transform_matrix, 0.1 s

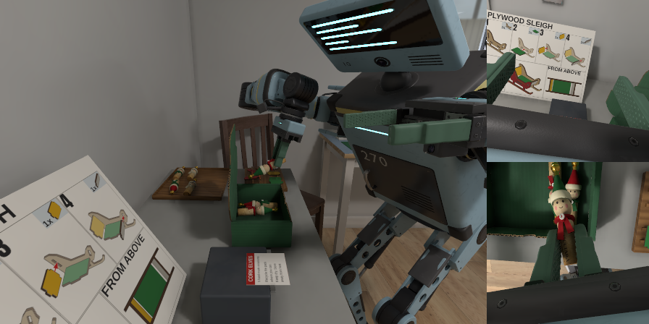R 433 -107 157, 31 -3 -95, -16 -99 -2, 17. L 510 263 330, 93 -36 -7, -37 -93 -6, 110. Base. Camera 781 495 396, -36 -87 -33, -92 38 -2
right matrix: 0.939 -0.161 0.305 0.433 -0.160 -0.987 -0.029 -0.107 0.306 -0.022 -0.952 0.157; gripper: 0.017
left matrix: 0.045 -0.368 0.929 0.510 -0.078 -0.928 -0.364 0.263 0.996 -0.056 -0.070 0.330; gripper: 0.110
base: 0.000 0.000 0.000

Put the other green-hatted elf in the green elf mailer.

right matrix: 0.879 -0.262 0.399 0.446 -0.241 -0.965 -0.102 -0.077 0.412 -0.007 -0.911 0.151; gripper: 0.015
left matrix: 0.044 -0.369 0.928 0.510 -0.078 -0.928 -0.365 0.263 0.996 -0.056 -0.070 0.330
